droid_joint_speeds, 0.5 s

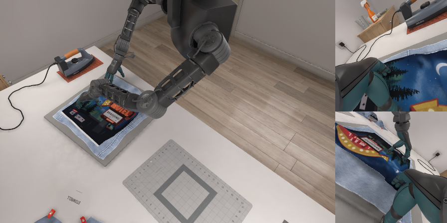R joints 19 73 -64 121 23 -31 40, 386 -246 25, 3 1 -100, 85 53 3, 96, tips 15 -12 123, 21 106 124, 4 105 125, -12 107 122. L joints 54 10 -85 71 32 -46 42, 572 -84 26, 2 -1 -100, -84 54 -2, 96, tips 16 9 123, 21 -106 124, 4 -106 125, -13 -107 122. Torso joints 453. Base. Camera 466 851 986, -23 -59 -77, -93 36 1

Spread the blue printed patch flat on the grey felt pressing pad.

[0.01, 0.02, -0.01, 0.00, 0.02, 0.04, -0.04, 0.09, 0.000, 0.000, 0.000, 0.000, 0.000, 0.000, -0.001, 0.003, 0.002, 0.000, 0.000, 0.000, -0.02, 0.02, 0.01, 0.07, -0.07, -0.06, 0.09, 0.00, 0.000, 0.000, 0.000, 0.000, 0.000, 0.000, 0.000, 0.000, 0.000, 0.000, 0.000, 0.000, 0.000, 0.000, 0.000, 0.000]
